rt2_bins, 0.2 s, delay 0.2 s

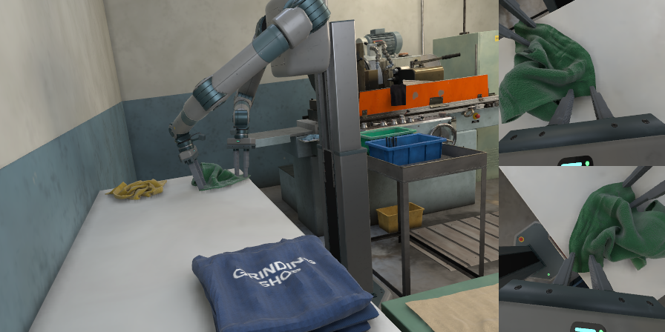R 293 -177 838, 15 16 -98, 72 -70 0, 35. L 482 -120 837, -23 7 -97, 30 95 0, 40. Base. Camera 612 1535 1287, -20 -95 -23, -97 23 -11

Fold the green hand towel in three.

0 129 127 128 128 128 128 214 128 126 128 128 128 128 211 128 128 128
